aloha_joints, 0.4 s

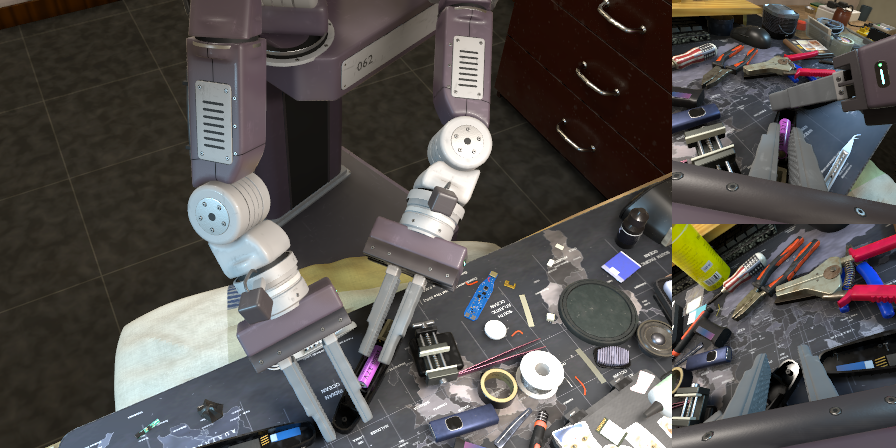R joints 51 50 103 109 33 -124, 495 -513 765, 73 -10 -67, -36 -90 -26, 33. L joints -50 82 40 99 19 70, 469 -432 777, 28 -85 -45, -95 -31 -1, 12. Torso joints 525. Camera 693 -736 1453, -44 46 -77, 72 70 1
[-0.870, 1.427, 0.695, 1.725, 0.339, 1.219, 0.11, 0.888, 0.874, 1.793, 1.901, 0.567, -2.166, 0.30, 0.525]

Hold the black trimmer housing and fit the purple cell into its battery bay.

[-0.868, 1.434, 0.691, 1.746, 0.346, 1.203, 0.25, 0.887, 0.879, 1.789, 1.898, 0.565, -2.162, 0.28, 0.524]
